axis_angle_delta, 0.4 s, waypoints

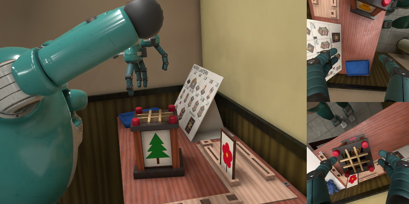R 359 34 289, 0 0 -100, 51 86 0, 99, tips 0 -59 145, 12 56 146, -12 56 146. L 457 212 320, 0 1 -100, -100 4 0, 99, tips 0 60 146, 12 -56 147, -12 -56 147. Base. Camera 193 -922 506, 22 94 -27, 97 -25 -9

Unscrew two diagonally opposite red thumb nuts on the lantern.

right position: -1.4 -3.3 0.0; rotation: 0.00 0.01 -1.00 37.6; gripper: 7.2; thumb: 0.0 1.1 0.0; index: 0.0 -1.9 0.0; middle: 0.0 -1.9 0.0
left position: 0.5 -6.3 0.0; rotation: -0.52 0.38 0.77 0.7; gripper: 7.3; thumb: 0.0 -1.1 0.0; index: 0.0 1.8 0.0; middle: 0.0 1.8 0.0
base: 0.0 0.0 0.0
